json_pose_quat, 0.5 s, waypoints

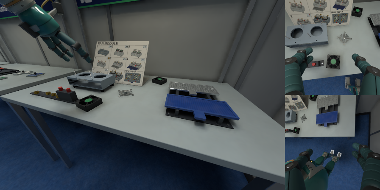R 349 -204 349, 26 40 -88, 34 -89 -30, 103, tips 0 -61 146, 12 59 147, -12 59 147. L 360 462 203, 58 10 -81, 12 -99 -3, 102, tips 0 60 146, 12 -59 147, -12 -59 147. Base. Head 34 28. Camera 183 51 246, 73 49 -47, 56 -83 0
{"right": {"position": [0.349, -0.204, 0.349], "rotation": [0.181, -0.959, -0.148, -0.163], "gripper": 0.103, "thumb": [0.000, -0.061, 0.146], "index": [0.012, 0.059, 0.147], "middle": [-0.012, 0.059, 0.147]}, "left": {"position": [0.360, 0.462, 0.203], "rotation": [0.033, -0.949, -0.052, -0.309], "gripper": 0.102, "thumb": [0.000, 0.060, 0.146], "index": [0.012, -0.059, 0.147], "middle": [-0.012, -0.059, 0.147]}, "base": [0.000, 0.000, 0.000], "head": [0.591, 0.490]}

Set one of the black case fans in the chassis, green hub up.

{"right": {"position": [0.364, -0.316, 0.233], "rotation": [-0.024, -0.992, 0.009, -0.126], "gripper": 0.104, "index": [0.012, 0.060, 0.147], "middle": [-0.012, 0.060, 0.147]}, "left": {"position": [0.351, 0.460, 0.068], "rotation": [0.010, -0.981, -0.033, -0.190], "gripper": 0.103, "thumb": [0.000, 0.061, 0.146], "index": [0.012, -0.060, 0.147], "middle": [-0.012, -0.060, 0.147]}}
